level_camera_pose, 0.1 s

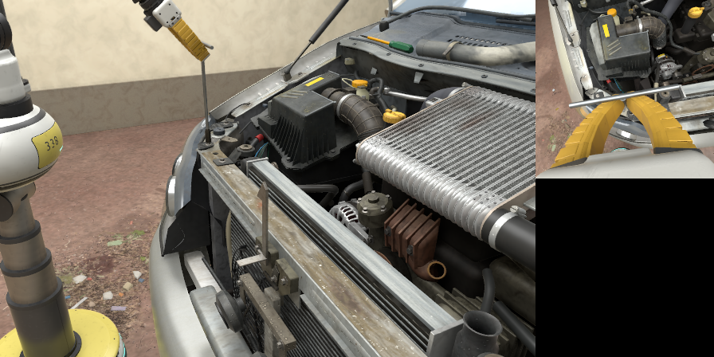R -163 214 1172, 57 78 27, 42 0 -91, 3. Camera 1480, 0 43 90, 100 0 0
R459554543557578527542500409003

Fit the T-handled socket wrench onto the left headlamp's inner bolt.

R459554543557578526542500409000
